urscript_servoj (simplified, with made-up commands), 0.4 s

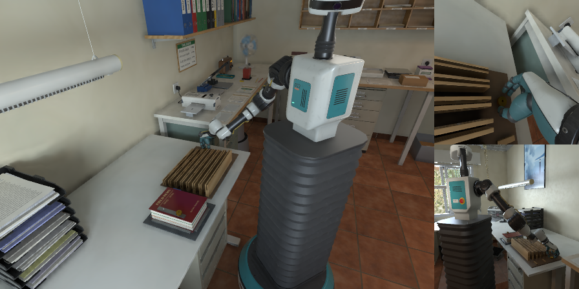R joints -26 46 78 4 -50 96, 219 -633 32, 0 1 -100, 21 -98 0, 33, tips 15 23 124, 24 70 125, 6 71 125, -10 40 66, -21 39 60. Torso joints 439. Base. Camera 701 644 864, -35 -79 -51, -91 42 -4
servoj([-0.4554, 0.7944, 1.3544, 0.0784, -0.8675, 1.6790])
rq_move(168)
set_thumb([0.015, 0.023, 0.124])
set_index([0.024, 0.070, 0.125])
set_middle([0.006, 0.071, 0.125])
set_ring([-0.010, 0.040, 0.066])
set_little([-0.021, 0.039, 0.060])
set_torso([0.439])
set_base([0.000, 0.000, 0.0000])

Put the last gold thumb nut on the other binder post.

servoj([-0.4299, 0.7666, 1.3203, 0.0540, -0.8530, 1.6660])
set_thumb([0.016, 0.023, 0.125])
set_index([0.024, 0.071, 0.125])
set_little([-0.021, 0.039, 0.059])
